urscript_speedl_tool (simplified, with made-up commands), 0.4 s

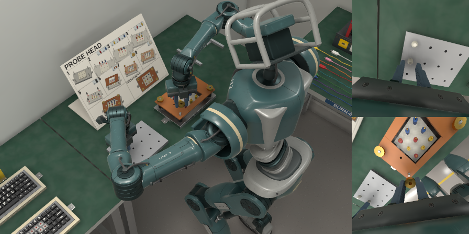R 12 1232 1048, 0 100 -1, 98 0 21, 26. L -204 1304 881, 0 100 0, 68 0 74, 28. Base. Camera 1357, -1 78 62, 100 1 0

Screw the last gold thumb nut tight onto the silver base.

right: speedl(in_tool([-0.005, -0.008, 0.019, 0.00, 0.01, -0.02]), a=5)
right: rq_move(254)
left: speedl(in_tool([0.000, 0.000, 0.000, 0.00, 0.00, 0.00]), a=5)
left: rq_move(190)
set_base([0.000, 0.000, 0.000])
